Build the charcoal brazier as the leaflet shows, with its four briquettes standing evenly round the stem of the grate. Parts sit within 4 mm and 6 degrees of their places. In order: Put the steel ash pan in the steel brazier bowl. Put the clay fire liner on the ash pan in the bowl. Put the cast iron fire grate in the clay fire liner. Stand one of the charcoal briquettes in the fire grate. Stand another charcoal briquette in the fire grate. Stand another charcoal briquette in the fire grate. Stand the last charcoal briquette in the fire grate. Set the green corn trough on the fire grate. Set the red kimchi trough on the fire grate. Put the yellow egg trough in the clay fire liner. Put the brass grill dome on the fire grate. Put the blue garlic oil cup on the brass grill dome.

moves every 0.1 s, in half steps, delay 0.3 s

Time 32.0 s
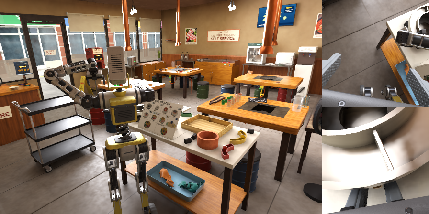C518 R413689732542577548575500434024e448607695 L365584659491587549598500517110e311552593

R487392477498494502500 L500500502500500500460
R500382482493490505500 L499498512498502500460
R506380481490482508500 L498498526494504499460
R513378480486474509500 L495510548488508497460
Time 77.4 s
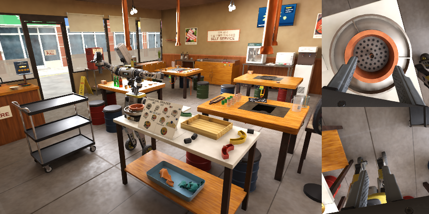C518 R318590849499600500424500565024e293559912 L430633752474596492468499595060e495597805

B546500491
B552499491
B558499490
B563499488
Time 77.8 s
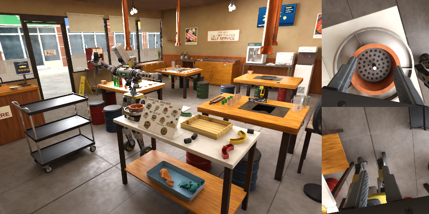C518 R310590842499600500425500566024e286559906 L421633743474596492469499595060e486597796

B567499487
B569499487
B570500488
B569500488
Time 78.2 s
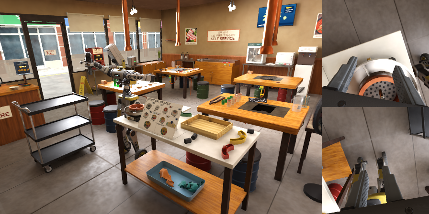C518 R289590824499600500427500568024e265559887 L397633722474596493472499596060e461597769

B568499487
B565499488
B560499489
B554499490
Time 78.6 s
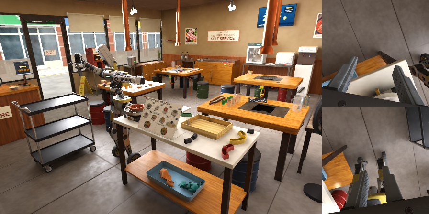C518 R270590808499600500429500571024e250559873 L374633702474596494475499597060e442597750

B548500491
B540500493
B531500494
B522500496
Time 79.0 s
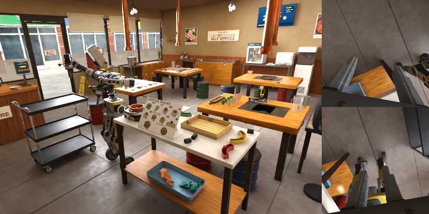C518 R249590793499600500432500573024e232559859 L349633683473596495479499598060e420597729

B513500497
hold
hold
hold
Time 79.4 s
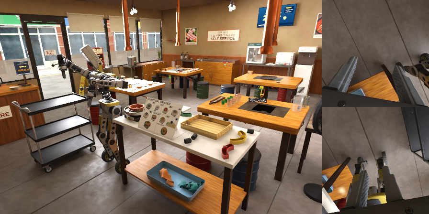C518 R237590784500600500433500574024e221559851 L336633673473596496481499598060e406597717

hold
hold
hold
hold
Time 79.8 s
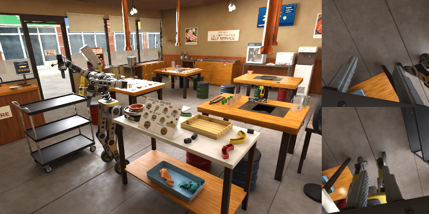C518 R237590785499600500433500574024e221559851 L335633673473596496481499598060e406597717

hold
B502500503
B506500508
B512500515
B517500521
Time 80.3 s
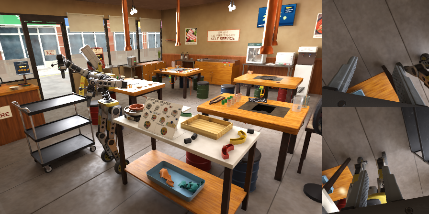C518 R237590784499600500433500574024e221559850 L335633673473596496481499598060e407597717

B523501528
R500500498 B528501535
L502502498 B533501541
B537501547
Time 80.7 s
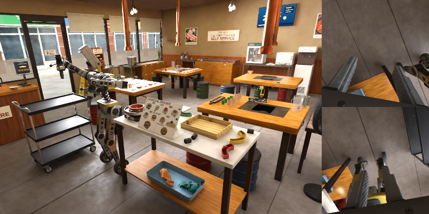C518 R235590776499600500430500571024e214559839 L339633670473596494476499597060e408597717

B541502552
B545503557
B550503562
L502500498 B553503567
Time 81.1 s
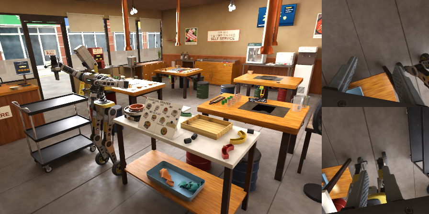C518 R232590754499600500421500561024e202559812 L348633662474596491464499593060e411597718

B556504571
R500500498 B559504575
B562504578
B564505581
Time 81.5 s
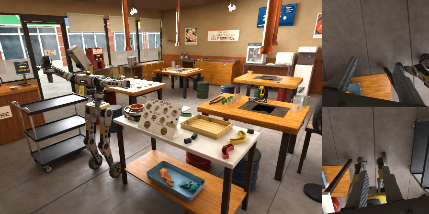C518 R232590725499600500412500548024e194559782 L362633653476596487449499586060e414597719

B566505583
L502502500 B567505584
B567505585
R502500500 B567506586
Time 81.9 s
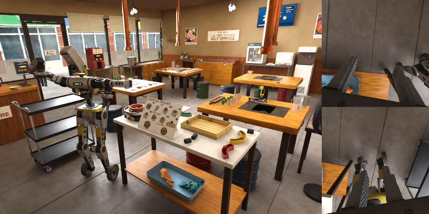C518 R239590685500600499404500526024e190559732 L383633645480596482431499572060e418597721

B568506586
B568505585
B567505584
B565505582
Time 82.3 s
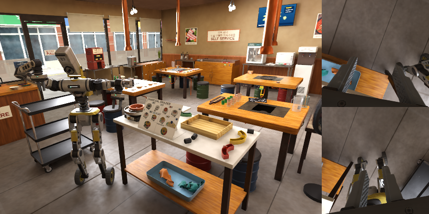C518 R258590644500600499400500501024e199559677 L407633643485596477415499552060e422597725

B563505580
B561504578
B559504575
B556504571
